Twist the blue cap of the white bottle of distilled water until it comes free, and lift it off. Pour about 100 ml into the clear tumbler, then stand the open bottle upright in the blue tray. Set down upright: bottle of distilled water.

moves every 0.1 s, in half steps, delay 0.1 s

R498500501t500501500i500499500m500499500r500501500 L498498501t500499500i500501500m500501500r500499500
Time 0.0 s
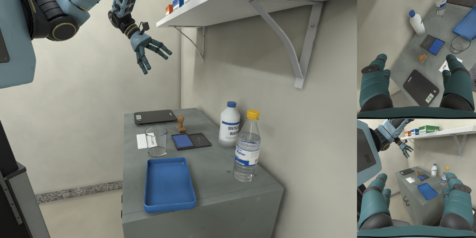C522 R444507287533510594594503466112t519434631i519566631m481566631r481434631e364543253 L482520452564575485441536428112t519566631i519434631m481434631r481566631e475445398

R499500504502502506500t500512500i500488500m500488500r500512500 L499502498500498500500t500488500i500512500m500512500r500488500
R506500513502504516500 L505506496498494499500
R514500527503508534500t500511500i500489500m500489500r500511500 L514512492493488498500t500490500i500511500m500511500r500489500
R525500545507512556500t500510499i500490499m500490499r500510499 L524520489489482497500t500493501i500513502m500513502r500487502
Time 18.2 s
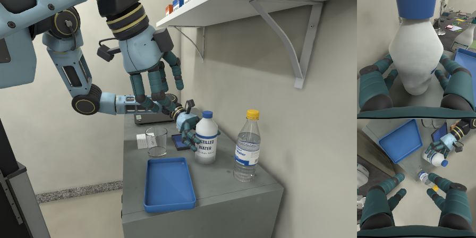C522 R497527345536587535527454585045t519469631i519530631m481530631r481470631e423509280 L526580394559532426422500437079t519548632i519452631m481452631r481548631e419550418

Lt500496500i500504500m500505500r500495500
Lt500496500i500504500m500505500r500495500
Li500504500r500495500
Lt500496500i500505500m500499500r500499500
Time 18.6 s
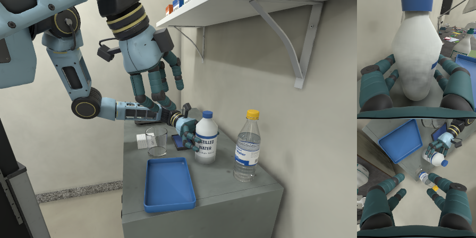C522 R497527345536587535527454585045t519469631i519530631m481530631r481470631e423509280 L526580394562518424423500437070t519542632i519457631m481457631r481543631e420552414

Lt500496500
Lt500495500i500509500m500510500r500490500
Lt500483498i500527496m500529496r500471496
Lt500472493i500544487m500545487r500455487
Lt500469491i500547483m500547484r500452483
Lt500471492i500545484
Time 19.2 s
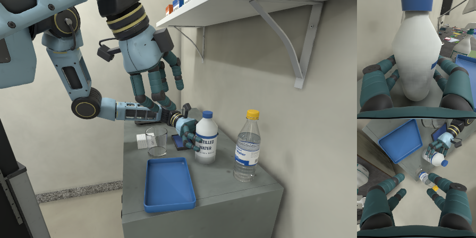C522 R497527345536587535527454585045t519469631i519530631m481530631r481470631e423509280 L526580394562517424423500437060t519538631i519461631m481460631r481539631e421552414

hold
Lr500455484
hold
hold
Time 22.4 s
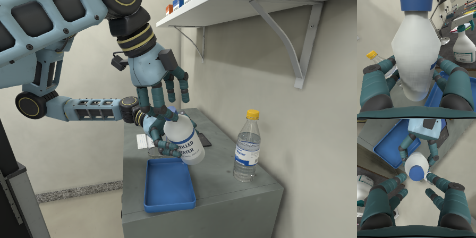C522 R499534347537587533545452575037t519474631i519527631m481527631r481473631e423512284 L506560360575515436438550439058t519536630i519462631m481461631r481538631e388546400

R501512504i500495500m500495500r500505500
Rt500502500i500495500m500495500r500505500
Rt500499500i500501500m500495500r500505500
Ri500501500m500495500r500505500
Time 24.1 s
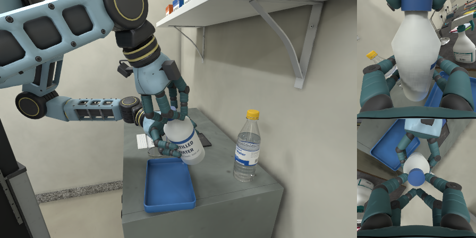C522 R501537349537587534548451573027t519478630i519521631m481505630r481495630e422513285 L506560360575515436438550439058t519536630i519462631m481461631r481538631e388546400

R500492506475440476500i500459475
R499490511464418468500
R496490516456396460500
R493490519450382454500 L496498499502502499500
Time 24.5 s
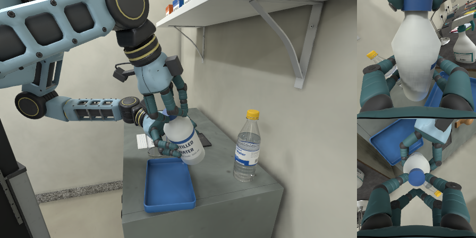C522 R501537350537587534521457588025t519480629i519521631m481505630r481495630e423510285 L506560360576514436439549439058t519536630i519462631m481461631r481538631e388546400

R489490520444372449500
R486492518444366447500 Lt499473494
R482494517442364448500
R479496514442364448500
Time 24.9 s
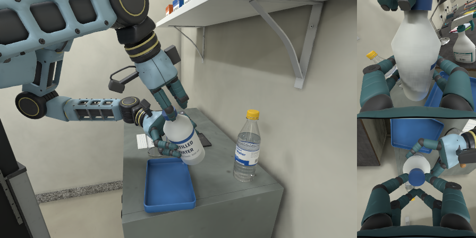C522 R500536353537587533443493582025t519480630i519521631m481505630r481495630e425504283 L506560360575515436438550439058t519536630i519462631m481461631r481538631e388546400

R476500511442366448500e503482487
R475502507444366447500e502486485
R474504503444364447500
R474504497444364447500
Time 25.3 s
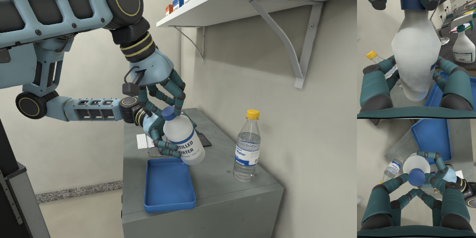C522 R497536355537587533408528529025t519480630i519521631m481505630r481495630e426502281 L506560360575515435438550439058t518536631i519462631m481461631r481538631e388547400

R475506492442364448500
R476508488442366448500
R481508484444366447500
R484508481444366447500
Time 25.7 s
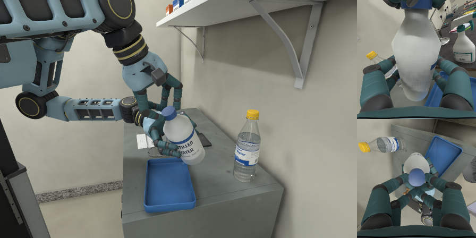C522 R494537354537587533435550442025t519480630i519521631m481505630r481495630e425498276 L506560359575515435438550439058t518536631i519462631m481461631r481538631e388546400

R488506478444364447500
R492506477442364448500
R497502476442364448500
R502502477444364447500
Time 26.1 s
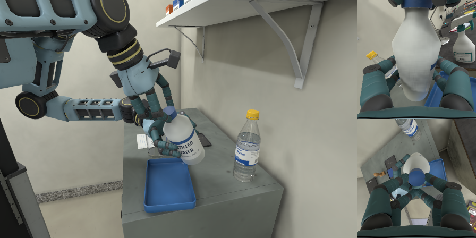C522 R493539352537587533498537407025t519480630i519521631m481505630r481495630e425495273 L506560359575515436438550439058t518536631i519462631m481461631r481538631e388546400

R506498478444364447500
R511496478444364447500
R514494482444364447500
R515492487444368447500
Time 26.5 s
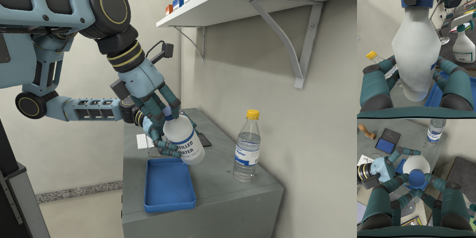C522 R494539348537587533569498428025t519480629i519521631m481505630r481495630e425492271 L506560359575515436438550439058t518537631i519463631m481461631r481538631e388546400

R514490492449380452500
R511492495458398460500
R505490496472430473500t500526489i501458474
R498488494
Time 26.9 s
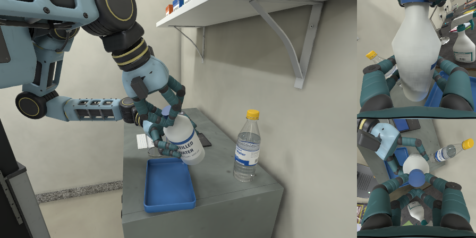C522 R497538347537587533592462498025t519480629i519521631m481505630r481495630e425489271 L506560360575515436438550439058t518537631i519462631m481461631r481538631e388546400

R494484493
R492482492
R492486494
hold
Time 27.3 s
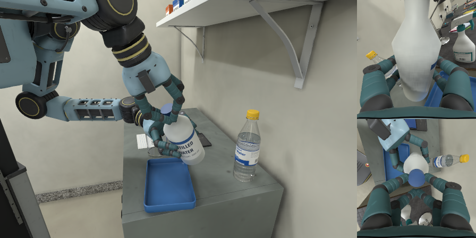C522 R497536346537587534590458509025t519480630i519521631m481505630r481495630e425488270 L506560360575515436438550439058t518537631i519462631m481461631r481538631e388546400

hold
hold
hold
R494498500e501482502 Le500500500
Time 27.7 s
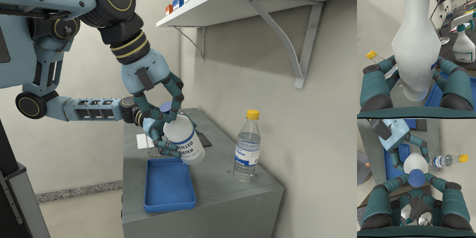C522 R497536346537587534590458510025t519480630i519521631m481505630r481495630e425487270 L506560360575515436438550439058t518537631i519462631m481461631r481538631e388546400

Re501460504
Re500440506
R495494497e498440507
R494488493
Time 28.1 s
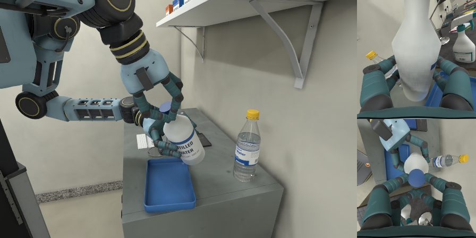C522 R496536346537587534590458510025t519480630i519521631m481505630r481495630e425483270 L506560359575515436438550439058t518537631i519462631m481461631r481538631e388547400

R487482491502504501500
R480478487505512505500 L498496499
R472482487514528513500 L499494502
R463494487525550522500 L499492513501500498500
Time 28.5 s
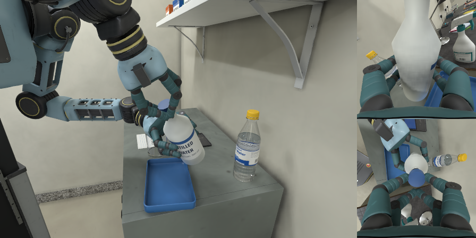C522 R495534345537587534591458507025t519480630i519521631m481505630r481495630e424476269 L506560360575515436438550439058t518537631i519462631m481461631r481538631e388546400

R457510493537572529500 L502490531503502497500
R451526497546590537500 L506488552505504495500
R449538504552600544500 L511484578506506492500i499544484m499545484r499455483
R449546510555604549500 L517480599508508490500
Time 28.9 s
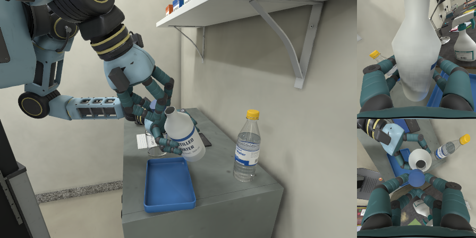C522 R489535343537585537590477463025t519480630i519521631m481505630r481495630e421476263 L507559365574515435438552441058t518537631i519463631m481461631r481538631e390547405

R448550514556606551500 L517478616509510489500
R447554519556606553500 L518480624509510487500
R449554525557606555500 L512484627510512485500
R450558528557606557500 L509492628512512484500
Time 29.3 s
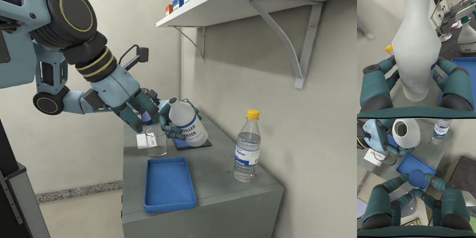C522 R481543346537583541554517418025t519480630i519521631m481505630r481495630e420480260 L510557383571514431438558447058t518537631i519462631m481461631r481538631e395546414

R453558534558604559500i501458474 L502502626514514482500
R454558538556604559500i501458474 L495512624516516481500
R455558541556602561500t500526489i501458474 L486524614517516479500
R457560547557602563500i501458474 L480532599517516479500
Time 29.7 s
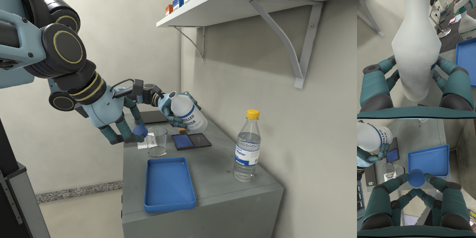C522 R475552351536581546501549413025t519480630i519521631m481505630r481495630e420488260 L511557401567512427439566456058t518537631i519463631m481461631r481538631e400546420

R458560551557600565500i501458474e490600517 L476540579518512476500
R459562555557600565500i501459474e484608525 L476542556518510474500
R463562560556598568500i501459474 L479540535518508474500t501473494i499544484m499545484r499455483
R464564564557596569500i501459474 L484534519516504477500t500469491i500547481m500549481r500452481
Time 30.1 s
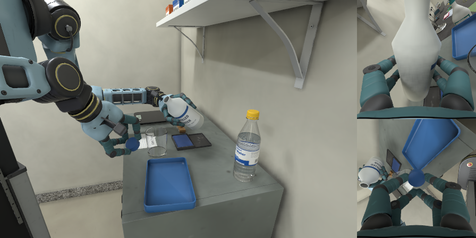C522 R469561359535578552440561448025t519480630i519521631m481505630r481495630e419503262 L508563415563511423446577467058t518537631i519463631m481461631r481538631e405545424

R467562567557594571500i501459474 L490524507513502480500
R468564571556592574500i501459474 L492516502510500485500
R472566570552586569500i501459474 L496508499t500468490
R477568567546574562500i501459474
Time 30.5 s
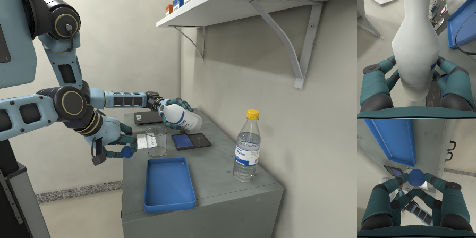C522 R464573372533574558406532513025t519480630i519521631m481505630r481495630e411527272 L507569417562509422456586474057t518536631i519463631m481461631r481538631e407546423

R485568558536558546500i501459474e458568566
R492566546523538531500i501459474
R499560534513522517500i501459474
R505550526i502459474
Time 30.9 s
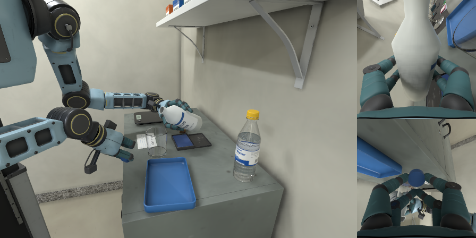C522 R462584381533571562411503545025t519480630i519521631m481505630r481495630e405536282 L507569417563509423456586475057t519536630i519463631m481461631r481538631e407547423

R508538521i502459474
R507528517i502458473
R504520513i502458473
R503512510i502459473
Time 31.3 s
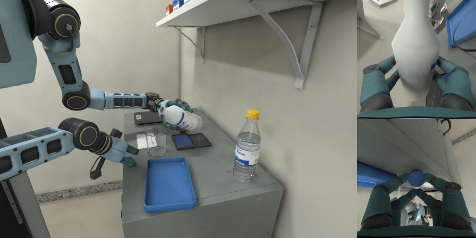C522 R463590384534571562412500548025t519480630i519521631m481505630r481495630e405537286 L507569417563509423456586475057t519536630i519463631m481461631r481538631e407547423

Ri502459474
R499506502i502459474
Ri502459474
R498504499i502459474
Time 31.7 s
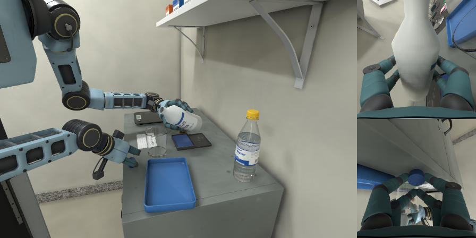C522 R464591386534570562412500548024t519479630i519520630m481505630r481495630e405537288 L507569417563509423456586475057t519536630i519463631m481461631r481538631e407547423

Ri502459474
Ri502459474
Ri502459474
Ri502459474
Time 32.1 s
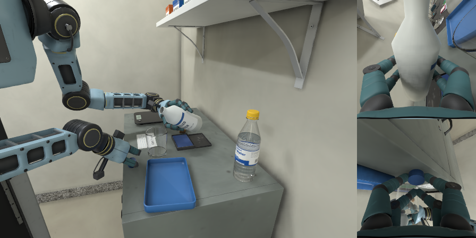C522 R464591386534571562412500548024t519479630i519520630m481505630r481495630e405537288 L507569417563509423456586475057t519536630i519463631m481461631r481538631e407547423

Ri502459474
Ri502459474
Ri502459474
Rt500518494i501471486m500475483r500525483
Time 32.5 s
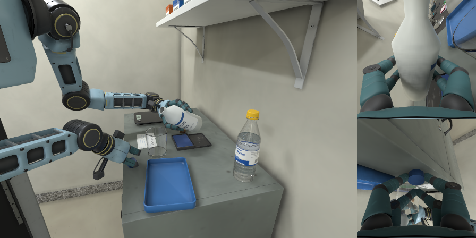C522 R464591386534571562412500548024t519479630i519520630m481505630r481495630e405537288 L507569417563509423456586475057t519536630i519463631m481461631r481538631e407547423

R497500497t500504499i500493498m500493497r500507497
Rt500499500i500502500m500502500r500498500
Rt500497500i500504500m500503500r500497500
Rt500494500i500506500m500509500r500491500
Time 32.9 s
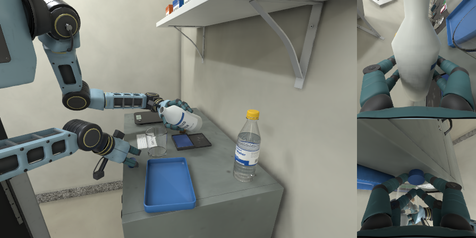C522 R464591386534571562412500548028t519478630i519522631m481506631r481494631e405537288 L507569417563509423456586475057t519536630i519463631m481461631r481538631e407547423

Rt500489500i500510500m500519500r500481500
Rt500493500i500506500m500518500r500482500
Rt500499500i500501500m500514500r500486500
R498496499t500497500i500504500m500513500r500487500
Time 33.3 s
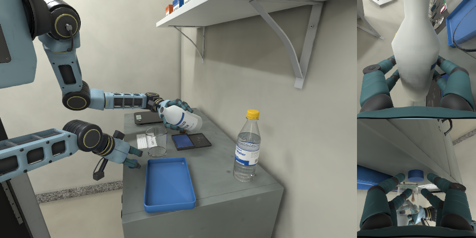C522 R464592386534571562412500548044t519469630i519529631m481520631r481480631e405537288 L507569417563509423456586475057t519536630i519463631m481461631r481538631e407547423

R498490499t500491500i500510500m500516500r500484500
R496482499
R495466495
R492452492
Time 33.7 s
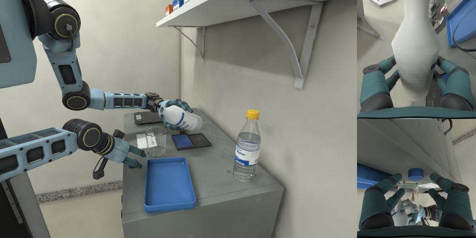C522 R464591386534571562412500548057t519462630i519536631m481536631r481464631e405537288 L507569417563509423456586475057t519536630i519463631m481461631r481538631e407547423

R487436483
R483432478
R483438476e509486464
R486452479e507488471
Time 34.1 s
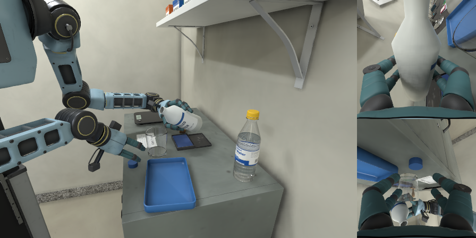C522 R463582384534571562412500548063t519460630i519539631m481540631r481460631e406536283 L507569417563509423456586475057t519536630i519463631m481461631r481538631e407547423

R490470486
hold
hold
hold
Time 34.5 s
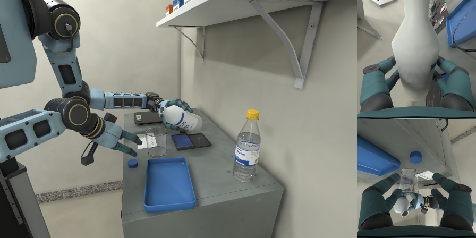C522 R461576381534571562412500548063t519460630i519539631m481540631r481460631e406535279 L507569417563509423456586475057t519536630i519463631m481461631r481538631e407547423

R496498499
hold
hold
hold
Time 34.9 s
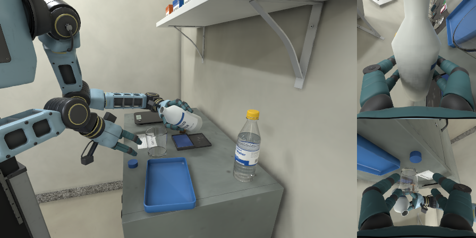C522 R461576381534571562412500548063t519460630i519539631m481540631r481460631e406535279 L507569417563509423456586475057t519536630i519463631m481461631r481538631e407547423

hold
hold
L498506499507500488500
L498516501514500475500
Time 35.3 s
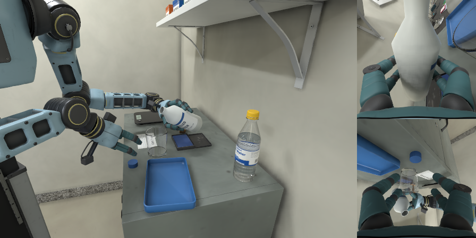C522 R461576381534571562412500548063t519460630i519539631m481540631r481460631e406535279 L507569417563509423457586475057t519536630i519463631m481461631r481538631e407547423

L501516502518500468500
L501510502520500467500
L501502502517500470500
L500496500516500475500
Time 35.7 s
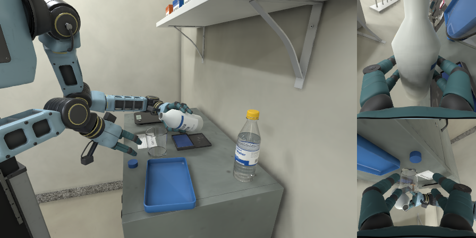C522 R461576381534571562412500548063t519460630i519539631m481540631r481460631e406535279 L507572418564506423471594483057t519536630i519463631m481461631r481538631e409548420

L500494500511500480500
L498492501509500487500
hold
L498494499503500495500
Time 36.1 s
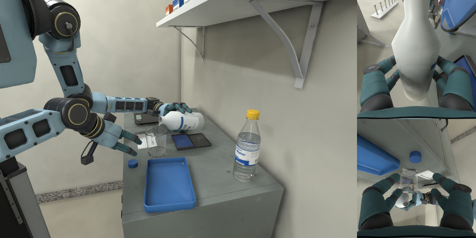C522 R461576381534571562412500548063t519460630i519539631m481540631r481460631e406535279 L508571418564504423481597489057t519536630i519463631m481461631r481538631e410549420

hold
hold
L496496499
hold
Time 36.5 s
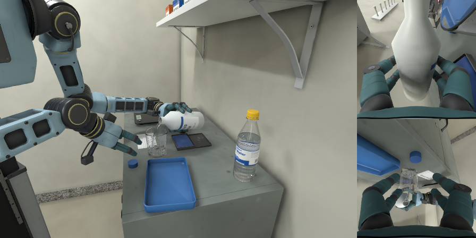C522 R461576381534571562412500548063t519460630i519539631m481540631r481460631e406535279 L508571418564503424483598490057t519536630i519463631m481461631r481538631e410549419

hold
hold
hold
hold
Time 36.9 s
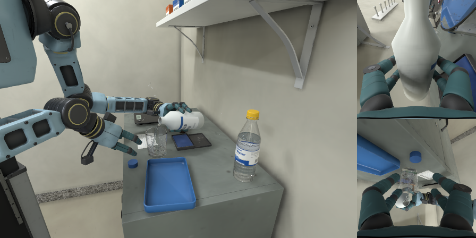C522 R461576381534571562412500548063t519460630i519539631m481540631r481460631e406535279 L508571418564503424483598490057t519536630i519463631m481461631r481538631e410549419

hold
hold
hold
hold
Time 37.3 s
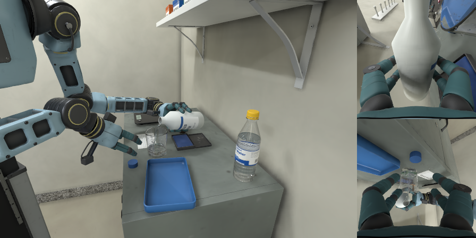C522 R461576381534571562412500548063t519460630i519539631m481540631r481460631e406535279 L508571418564503424483598490057t519536630i519463631m481461631r481538631e410549419

hold
hold
hold
hold
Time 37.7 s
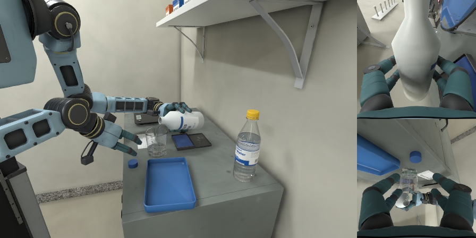C522 R461576381534571562412500548063t519460630i519539631m481540631r481460631e406535279 L508571418564503424483598490057t519536630i519463631m481461631r481538631e410549419

hold
hold
hold
hold
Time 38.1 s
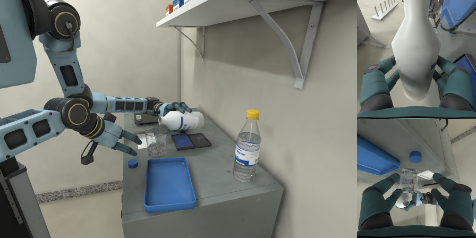C522 R461576381534571562412500548063t519460630i519539631m481540631r481460631e406535279 L508571418564503424483598490057t519536630i519463631m481461631r481538631e410549419

hold
hold
hold
hold
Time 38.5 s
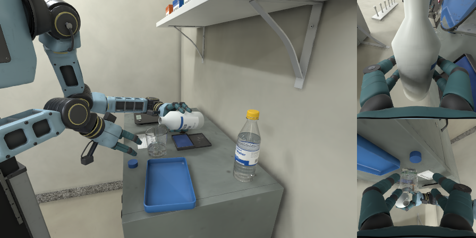C522 R461576381534571562412500548063t519460630i519539631m481540631r481460631e406535279 L508571418564503424483598490057t519536630i519463631m481461631r481538631e410549419

hold
hold
hold
hold
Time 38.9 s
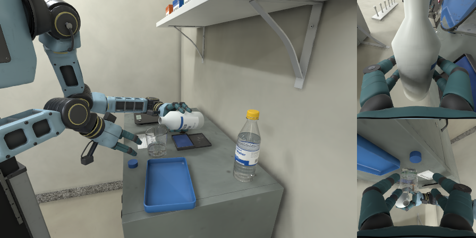C522 R461576381534571562412500548063t519460630i519539631m481540631r481460631e406535279 L508571418564503424483598490057t519536630i519463631m481461631r481538631e410549419

hold
hold
hold
hold
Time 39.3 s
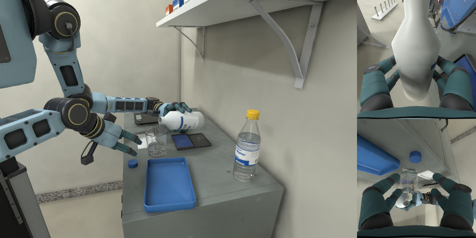C522 R461576381534571562412500548063t519460630i519539631m481540631r481460631e406535279 L508571418564503424483598490057t519536630i519463631m481461631r481538631e410549419

hold
hold
hold
hold
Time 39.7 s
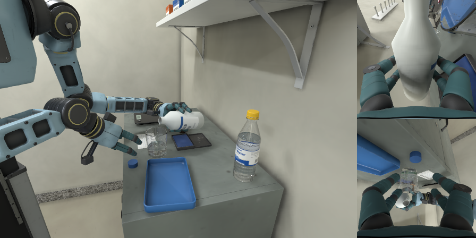C522 R461576381534571562412500548063t519460630i519539631m481540631r481460631e406535279 L508571418564503424483598490057t519536630i519463631m481461631r481538631e410549419

hold
hold
hold
hold
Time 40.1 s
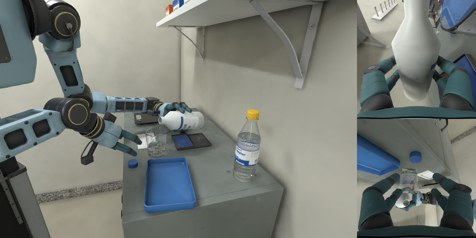C522 R461576381534571562412500548063t519460630i519539631m481540631r481460631e406535279 L508571418564503424483598490057t519536630i519463631m481461631r481538631e410549419

hold
hold
hold
hold
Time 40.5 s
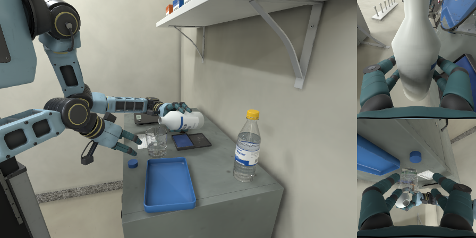C522 R461576381534571562412500548063t519460630i519539631m481540631r481460631e406535279 L508571418564503424483598490057t519536630i519463631m481461631r481538631e410549419

hold
hold
hold
hold
